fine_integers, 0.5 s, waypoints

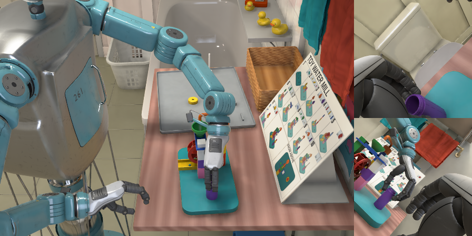R 310 -205 98, 60 30 -74, 66 34 67, 36, tips 15 21 125, 21 72 125, 5 73 126. L 495 -77 85, 0 0 -100, -7 100 0, 33, tips 17 -22 125, 22 -70 126, 4 -71 126. Base. Camera 578 -925 930, -16 79 -59, 98 18 -4
31010,-20513,9822,13765,22365,8563,3631,1549,2099,12480,2116,7203,12507,456,7256,12558,49510,-7684,8498,-1050,31378,-16,3306,1668,-2228,12459,2155,-7018,12558,419,-7051,12551,0,0,0

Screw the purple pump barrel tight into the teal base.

31029,-20496,9846,13765,22365,8561,3621,1534,2104,12483,2106,7275,12512,438,7248,12514,49521,-7755,8447,-10893,29487,152,4005,1551,-1942,12454,2150,-7444,12556,420,-7442,12544,12,-1,0
